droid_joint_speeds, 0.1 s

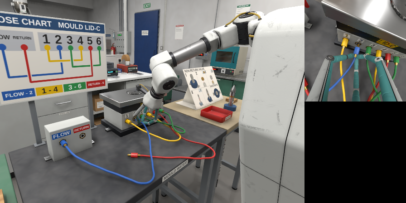R joints 111 36 -124 106 -119 56 -4, 629 -135 73, 56 -2 -83, -5 -100 -1, 7, tips 0 -9 200, 4 8 200, -7 8 200. Torso joints 368. Base. Camera -15 268 429, 77 -55 -32, -57 -82 4

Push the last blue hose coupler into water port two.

[0.01, 0.05, 0.00, 0.15, -0.07, 0.07, 0.10, 1.00, 0.000, 0.000, 0.000, 0.000, 0.000, 0.000, 0.000, 0.000, 0.000, 0.000, 0.000, 0.000, 0.00]
